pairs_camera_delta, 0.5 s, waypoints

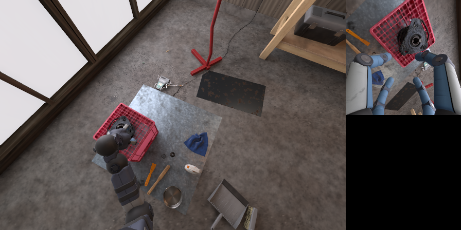R -255 115 689, -14 5 99, 36 -93 10, 76, tips 0 -46 146, 46 0 147, 0 46 147, -46 0 147. Base. Camera 1213, 0 -36 -93

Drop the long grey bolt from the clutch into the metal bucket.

position x=+0 y=+1 z=+0 grip=-1 thumb thumb_x=+0 thumb_y=+0 thumb_z=+0 index index_x=+0 index_y=+0 index_z=-1 middle middle_x=+0 middle_y=+0 middle_z=-1 ring ring_x=+0 ring_y=+0 ring_z=-1 | base forward=+40 left=+35 turn_left=+0.6
